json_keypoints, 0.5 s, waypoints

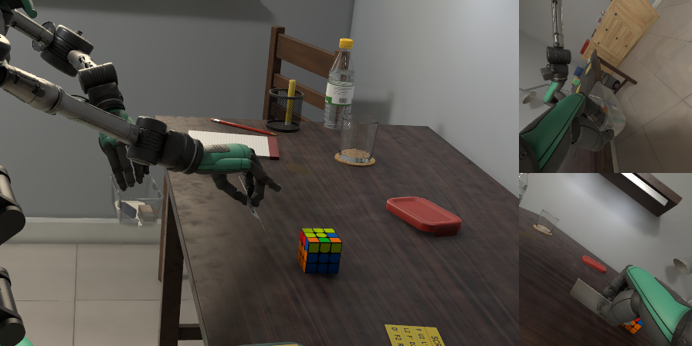R 502 -413 825, 53 3 -85, 85 -6 53, 0, tips 15 36 124, 21 49 125, 4 48 125, -12 45 121, -28 89 109. L 338 -202 778, 27 -25 -93, 16 96 -21, 0, tips 15 -36 124, 21 -51 125, 5 -50 123, -12 -51 121, -28 -50 110. Camera -54 -1638 1343, 40 85 -33, 92 -39 9
{"right": {"points": [437.8, -416.1, 926.8, 493.3, -412.4, 819.9, 510.2, -413.6, 830.6], "thumb": [15.2, 36.0, 123.6], "index": [20.5, 49.5, 125.4], "middle": [4.4, 48.2, 125.4], "ring": [-12.5, 45.3, 120.9], "little": [-27.9, 88.9, 109.3]}, "left": {"points": [305.4, -171.7, 889.2, 339.6, -192.1, 775.6, 336.4, -211.4, 779.8], "thumb": [15.3, -36.2, 124.2], "index": [20.6, -51.1, 125.3], "middle": [4.8, -50.4, 123.2], "ring": [-12.1, -51.1, 121.4], "little": [-28.3, -49.6, 109.7]}}

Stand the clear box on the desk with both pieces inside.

{"right": {"points": [437.2, -412.2, 907.6, 496.6, -409.6, 802.8, 513.1, -410.6, 814.0], "thumb": [15.3, 46.1, 120.3], "index": [19.9, 41.9, 122.1], "middle": [4.8, 44.5, 123.4], "ring": [-12.3, 44.3, 120.4], "little": [-27.7, 90.2, 108.5]}, "left": {"points": [376.3, -146.6, 945.6, 410.1, -166.8, 831.9, 407.0, -186.1, 836.1], "thumb": [15.8, -49.4, 119.4], "index": [20.4, -47.2, 123.9], "middle": [4.1, -47.6, 121.5], "ring": [-12.0, -47.6, 119.9], "little": [-28.2, -49.9, 109.9]}}
